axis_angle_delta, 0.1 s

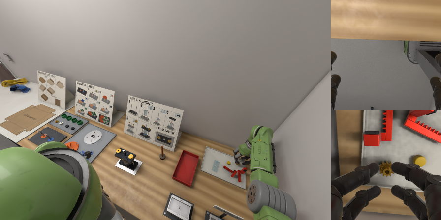R 634 -243 51, -1 0 -100, -14 99 0, 15, tips 18 -16 147, 18 15 147, -18 15 147, -18 -15 146. L 153 444 170, 0 0 -100, 0 -100 0, 126, tips 18 74 147, 18 -74 147, -18 -74 147, -18 74 147. Base. Camera 111 33 784, 69 30 -66, 40 -92 0

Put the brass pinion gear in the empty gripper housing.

right position: 0.0 0.0 -0.4; rotation: -0.13 -0.98 -0.14 0.2; gripper: 1.6; thumb: 0.0 0.0 0.0; index: 0.0 0.1 0.0; middle: 0.0 0.1 0.0; ring: 0.0 -0.1 0.0
left position: 0.0 0.0 0.0
